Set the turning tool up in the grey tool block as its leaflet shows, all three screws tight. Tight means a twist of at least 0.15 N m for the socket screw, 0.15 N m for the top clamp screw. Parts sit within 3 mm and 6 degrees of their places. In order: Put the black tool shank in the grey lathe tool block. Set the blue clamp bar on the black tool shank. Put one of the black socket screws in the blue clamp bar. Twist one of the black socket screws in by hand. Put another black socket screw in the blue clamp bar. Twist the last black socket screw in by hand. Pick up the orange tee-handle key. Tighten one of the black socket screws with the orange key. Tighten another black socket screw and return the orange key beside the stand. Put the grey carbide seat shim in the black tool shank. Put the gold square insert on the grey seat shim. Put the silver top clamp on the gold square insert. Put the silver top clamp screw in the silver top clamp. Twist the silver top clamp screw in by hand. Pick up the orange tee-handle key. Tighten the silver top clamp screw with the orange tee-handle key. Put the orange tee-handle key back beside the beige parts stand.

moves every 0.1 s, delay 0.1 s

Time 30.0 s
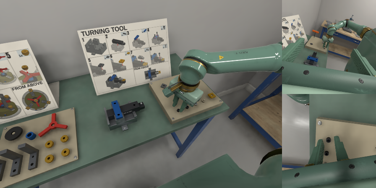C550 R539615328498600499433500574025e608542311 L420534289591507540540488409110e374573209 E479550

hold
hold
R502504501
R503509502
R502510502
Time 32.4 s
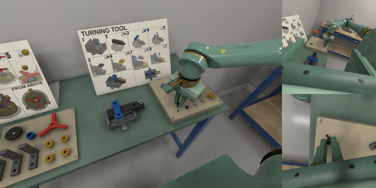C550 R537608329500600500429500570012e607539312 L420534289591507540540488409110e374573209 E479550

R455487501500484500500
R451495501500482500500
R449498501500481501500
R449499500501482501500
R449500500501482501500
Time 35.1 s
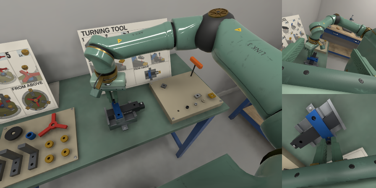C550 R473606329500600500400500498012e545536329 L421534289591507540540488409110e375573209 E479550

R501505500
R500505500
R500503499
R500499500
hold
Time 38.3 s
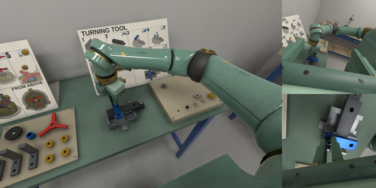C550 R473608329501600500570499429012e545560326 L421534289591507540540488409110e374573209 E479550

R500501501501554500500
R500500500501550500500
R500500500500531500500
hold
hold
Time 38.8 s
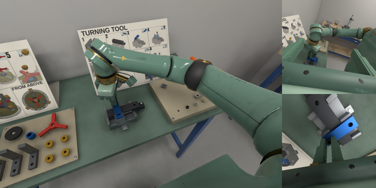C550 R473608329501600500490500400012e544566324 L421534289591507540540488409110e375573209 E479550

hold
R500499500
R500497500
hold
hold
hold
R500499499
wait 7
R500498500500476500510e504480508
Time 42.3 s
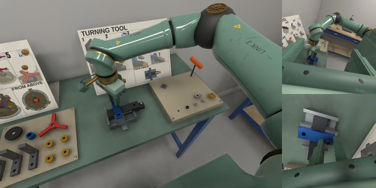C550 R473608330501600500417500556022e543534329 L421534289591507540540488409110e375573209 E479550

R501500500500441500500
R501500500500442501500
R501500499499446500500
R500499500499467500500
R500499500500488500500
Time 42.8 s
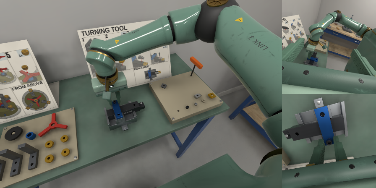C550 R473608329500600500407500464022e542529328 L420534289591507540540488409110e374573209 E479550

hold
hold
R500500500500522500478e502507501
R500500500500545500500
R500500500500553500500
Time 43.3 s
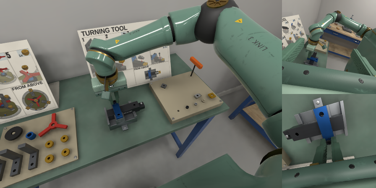C550 R473608330500600500403500475012e542530329 L420534289591507540540488409110e375573209 E479550

R500500499501554500500
R500500499501553500500
R500500499500553500500
R500500500500554500500
R500500500501554500500
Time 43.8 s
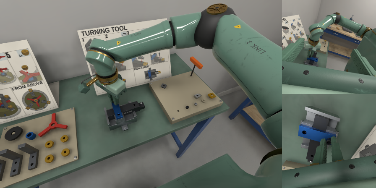C550 R473608330501600500427500569012e544534329 L420534289591507540540488409110e374573209 E479550

R499500500501553500500
R499500500501552500500
R499500500501553500500
R499500500501553501500e503514500
R499500500501554501500
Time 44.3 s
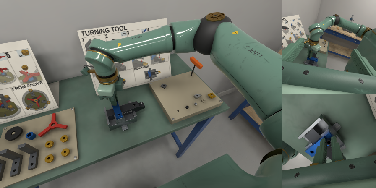C550 R473608329501600500519500598012e544538329 L420534289591507540540488409110e374573209 E479550

R499500501501553500500
R499500501501553500500
R499500501501553500500
R500500501501554500500
R500500501501553500500
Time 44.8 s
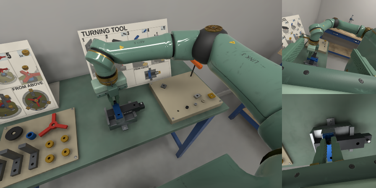C550 R473608329501600499593500536012e545545329 L420534289591507540540488409110e375573209 E479550

R500500501501553500500
R500500501501553500500
R500500501501553500500
R500500501501553500500
R500500501501553499500e499517497
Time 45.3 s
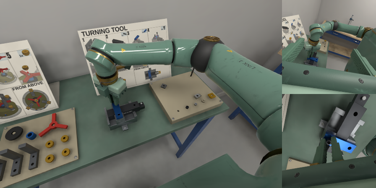C550 R473608329500600500581500441012e546552328 L420534289591507540540488409110e375573209 E479550

R501500501501553499500
R501500501501553500500
R501500501501550500500
R501500501501532500500
hold
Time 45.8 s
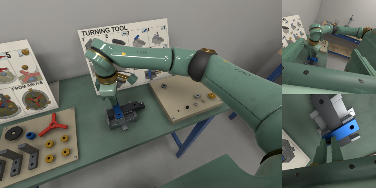C550 R473608329501600500499500400012e546559326 L421534289591507540540488409110e375573209 E479550

hold
hold
R501500500500477500510
R501500500500453500500
R500500500500445500500
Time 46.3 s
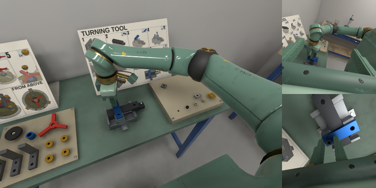C550 R473608329501600500508500400022e546559327 L421534289591507540540488409110e375573209 E479550

R500500500499444500500
R500499499499445500500
R501499500500446500500
R501499500500445501500
R500499499499446501500
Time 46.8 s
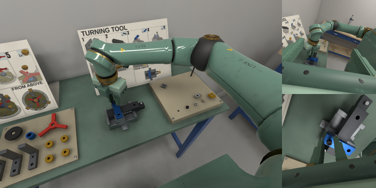C550 R473608330501600501594499466022e546551328 L421534289591507540540488409110e375573209 E479550

R500499499499446500500
R500499500500446500500
R500499500500445500500
R500499499499445500500
R500499499499445500500
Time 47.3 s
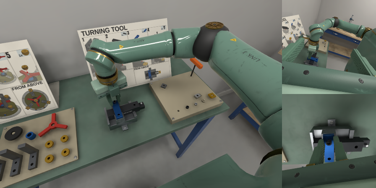C550 R473608330501600500577499564022e545543329 L421534289591507540540488409110e375573209 E479550

R500500500499446500500e499493500
R501500500499446500500
R500499500500445501500
R500499500500446501500
R500499500499445500500
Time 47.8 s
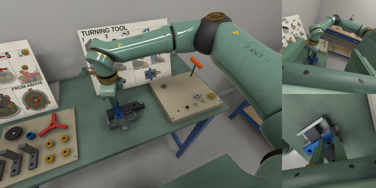C550 R473608330500600501485499599022e544538329 L421534289591507540540488409110e375573209 E479550

R501500500499445500500
R501499500500445500500
R500499499500445500500
R500499499499446500500
R500500499499446500500
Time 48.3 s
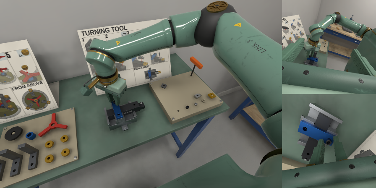C550 R473608330500600501407500537022e543533329 L421534289591507540540488409110e374573209 E479550

R500499500499445500500
R501499500500445500500
R500500500500449500500
R500500499500469500500
R500499500500489500500
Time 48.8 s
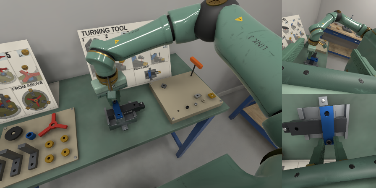C550 R473608330500600500417501444022e542529328 L421534289591507540540488409110e374573209 E479550

hold
hold
R501500499500524500478
R501500499500546500500
R500500500500554500500e504511502
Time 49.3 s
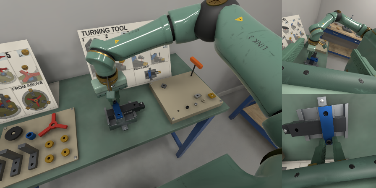C550 R473608330500600500408500462012e542529328 L421534289591507540540488409110e375573209 E479550

R500500500500555500500
R500500500501555500500
R500500500501555500500
R500500500501554500500
R500500500501555500500
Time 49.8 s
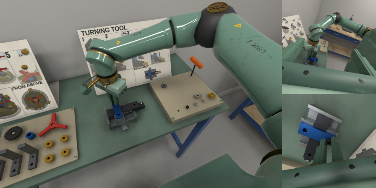C550 R473608329501600500420500560012e543533329 L421534289591507540540488409110e374572209 E479550

R500500500501554500500
R500500500501554500500
R500500500501554500500
R499500500501555501500
R500500500501555501500
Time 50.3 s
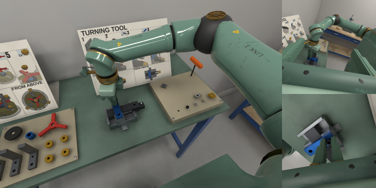C550 R473608329501600500511500599012e544538329 L421534289591507540540488409110e374572209 E479550

R500500500501554500500
R500500501501555500500e501514499
R500500501501555500500
R500500501501554500500
R500500501501554500500
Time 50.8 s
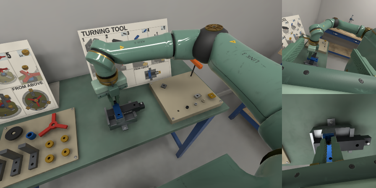C550 R473609330501600500591500541012e546545329 L420534289591507540540488409110e374573209 E479550

R500500501501554500500
R500500501501555500500
R500500501501555500500
R500500501501555500500
R500500501501555500500
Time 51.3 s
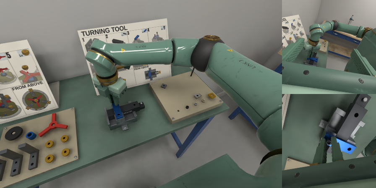C550 R473608329500600500582500442012e546551328 L420534289591507540540488409110e375573209 E479550

R500500501501554500500
R500500501501554500500
R501500501501550500500e499517496
R501500500500532500500
hold
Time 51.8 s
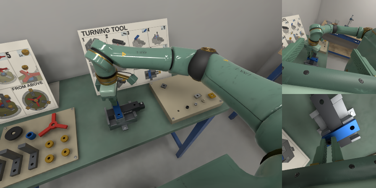C550 R473608329501600500499500400012e546558327 L421534289591507540540488409110e375572209 E479550

hold
hold
R501500500500477500510
R501500500500454500500
R500499500500446500500
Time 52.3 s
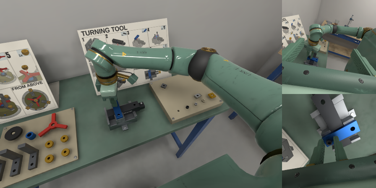C550 R473608330501600500518500402022e546559327 L421534289591507540540488409110e374572209 E479550

R500499499499444500500
R500499499499444500500
R500500500499445500500
R500500500499446500500
R500499500500446501500
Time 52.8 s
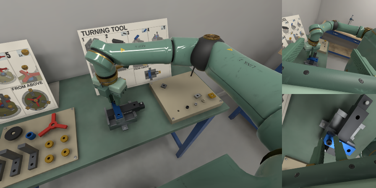C550 R473609329501600500590499457022e546550328 L421534289591507540540488409110e375573209 E479550

R500499500500445501500
R501499499499445500500
R500499499499445500500
R500499500499446500500
R500499500499446500500
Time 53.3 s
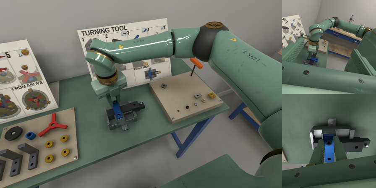C550 R473608329501600500577499564022e545543329 L421534289591507540540488409110e375573209 E479550

R500499500500445501500
R501500499500445501500
R501499500499445500500
R500499500499446500500
R500499500499445500500
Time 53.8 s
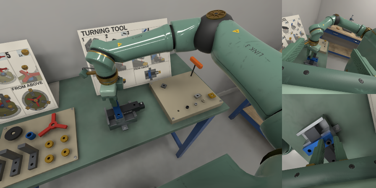C550 R473608330500600500485500599022e544537329 L421534289591507540540488409110e374573209 E479550

R500500499500445500500e500496500
R500500499500446500500
R501500500499445500500
R500498500499445500500
R500499499499445500500
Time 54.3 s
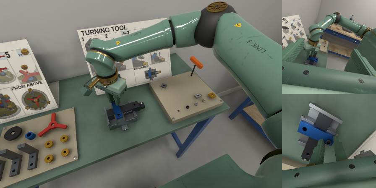C550 R473608329501600500407500537022e543533329 L421534289591507540540488409110e374572209 E479550

R500500499500445500500
R501500500500446500500
R500499500499449500500
R500499500499468500500
hold
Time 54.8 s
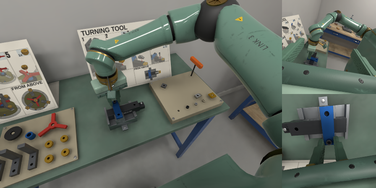C550 R473608329501600500417501444022e542529328 L421534289591507540540488409110e374572209 E479550

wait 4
R501500499
hold
hold
hold
R500499500500523500478
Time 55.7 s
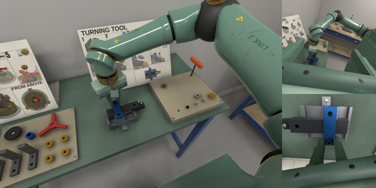C550 R473608329501600500419500441022e542529328 L421534289591507540540488409110e374572209 E479550

R500499500501546500500
R500500500501554500500
R501500500501554500500
R501500500501555500500
R500500500500555500500
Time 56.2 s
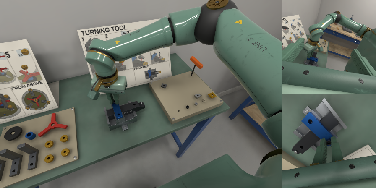C550 R474608329501600500403501522012e543531329 L421534289591507540540488409110e375572209 E479550

R500500500500554500500
R500500500501555500500e504512501
R500500500501555500500
R500500500501555500500
R500500500501554500500
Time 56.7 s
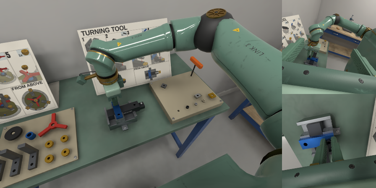C550 R473608329501600500470500595012e544536329 L421534289591507540540488409110e374572209 E479550

R500500500501554500500
R501500500501555500500
R500500500501555500500
R500500500501554500500
R500500500501555500500
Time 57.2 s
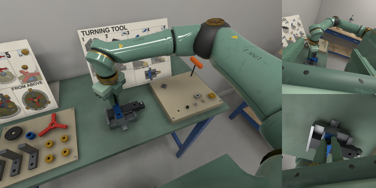C550 R473608329500600500566500575012e545541329 L421534289591507540540488409110e374572209 E479550

R500500500501555500500
R501500500501555500500
R501500500501554500500
R501500500500554500500
R501500500500555500500e500516497
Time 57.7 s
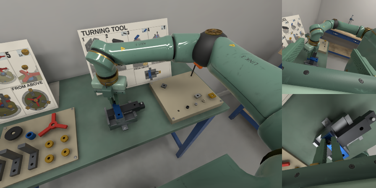C550 R474608329500600500598500482012e546547329 L421534289591507540540488409110e375572209 E479550

R501500500500555500500
R501500500501555500500
R501500500501554499500
R501500500500555500500
R501500500500551500500
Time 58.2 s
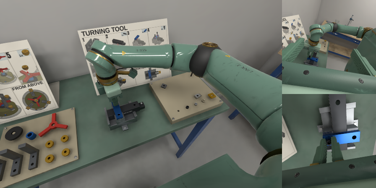C550 R473609329501600500534500406012e546555327 L420534289591507540540488409110e375573209 E479550

R501500500500532500500
R501500500500511500500
hold
hold
R501500500500477500510
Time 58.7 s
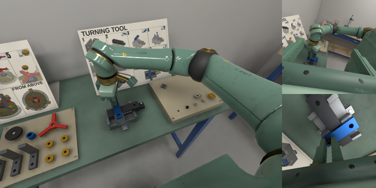C550 R473609330500600500495500400012e546559327 L420534289591507540540488409110e375573209 E479550

R501500500500453500500
R500500500500444500500
R500499499499445500500
R500499499499445500500
R500499499499445500500
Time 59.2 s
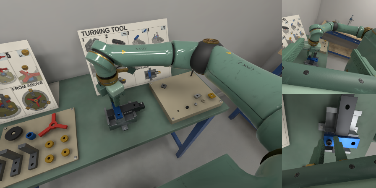C550 R473609330500600500573500432022e546553328 L420534289591507540540488409110e375573209 E479550

R500499499500446500500
R500499500500445500500
R500499500499445500500e500491501
R500500500499445500500
R501500499499445500500
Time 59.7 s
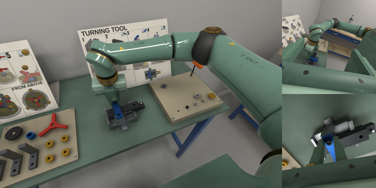C550 R473609330501600500596499528022e546546329 L420534289591507540540488409110e375573209 E479550

R500499499499445501500
R500499500499446501500
R500499500500446500500
R500499500500445500500
R501499500499444500500
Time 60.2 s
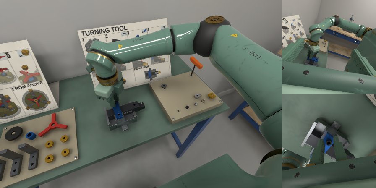C550 R473609329501600501524499597022e545540329 L420534289591507540540488409110e375573209 E479550

R501500500499445500500
R500499500499446501500
R500499499499445500500
R500499499500445500500
R500500500500446500500
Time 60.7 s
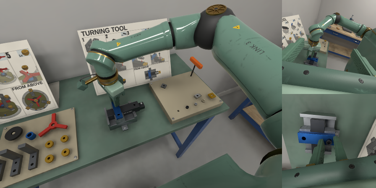C550 R473609329501600500428500570022e543534329 L420534289591507540540488409110e375573209 E479550

R501500500499445500500
R500499499499445500500
R500499500499445500500
R500499500499445500500
R500500500500449500500
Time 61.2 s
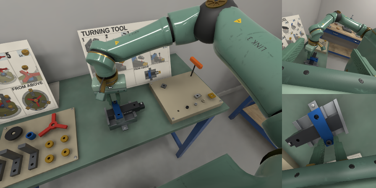C550 R473609330501600500404501474022e542530328 L420534289591507540540488409110e375573209 E479550

R501499500500468500500
R501500499
R500500499500499500500
hold
R500499500500504500478
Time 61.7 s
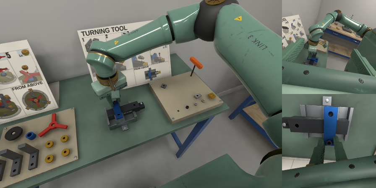C550 R473609329501600500421501439022e541528328 L420534289591507540540488409110e375573209 E479550

R501499500500523500500
R501500499500544500500e505509502
R501500499501553500500
R501500499501555500500
R500500499500555500500
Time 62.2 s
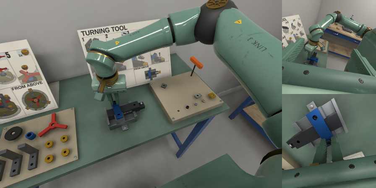C550 R473609329501600501400501500012e542531328 L421534289591507540540488409110e375573209 E479550

R500500499500555500500
R500500500500555500500
R500499500501555500500
R500500500501554500500
R500500500501554500500
